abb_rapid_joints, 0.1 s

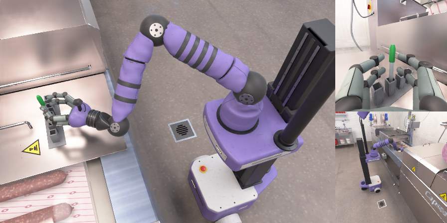R joints 40 62 47 110 15 -88 43, 720 -185 1016, 82 -57 3, -57 -82 7, 29, tips 18 -22 147, 18 23 147, -18 20 147, -18 -22 147. Torso joints 538. Camera 578 511 1838, -23 -54 -81, -94 34 5
MoveAbsJ [40.3,61.7,46.8,110.2,15.0,-87.6,43.3], vmax, fine, tool0;
g_MoveTo 28.8;
Set_thumb [18.3,-21.8,146.8];
Set_index [18.4,23.0,147.0];
Set_middle [-18.4,20.4,146.6];
Set_ring [-18.4,-21.6,146.7];
Set_torso [538.1];

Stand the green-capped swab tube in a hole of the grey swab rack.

MoveAbsJ [40.4,61.5,46.9,110.9,15.2,-88.1,43.4], vmax, fine, tool0;
g_MoveTo 58.4;
Set_thumb [18.3,-37.8,146.8];
Set_index [18.4,40.0,147.0];
Set_middle [-18.4,38.4,146.6];
Set_ring [-18.4,-38.6,146.7];
